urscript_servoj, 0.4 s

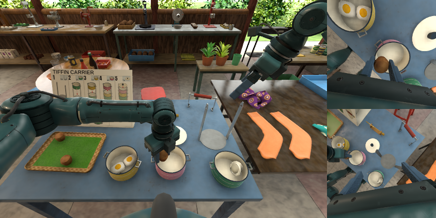R joints 102 59 -84 97 103 -82 -11, 508 -249 1150, 24 31 -92, 78 -63 -1, 110. L joints 81 16 -95 99 81 -85 123, 396 5 929, -2 2 -100, 63 -78 -3, 39. Torso joints 448. Base. Head 0 40. Camera 114 0 1386, 77 0 -64, 0 -100 0
servoj([1.7781, 1.0259, -1.4722, 1.6978, 1.7994, -1.4372, -0.1871]) # right
rq_move(0) # right
servoj([1.4069, 0.2782, -1.6593, 1.7297, 1.4060, -1.4891, 2.1486]) # left
rq_move(166) # left
set_torso([0.448])
set_base([0.000, 0.000, 0.0000])
set_head([0.0013, 0.6983])

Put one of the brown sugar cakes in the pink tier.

servoj([1.3919, 0.1573, -1.6458, 1.6404, 1.3949, -1.4966, 2.2116]) # left
set_base([0.000, 0.000, 0.0002])
set_head([0.0029, 0.6977])
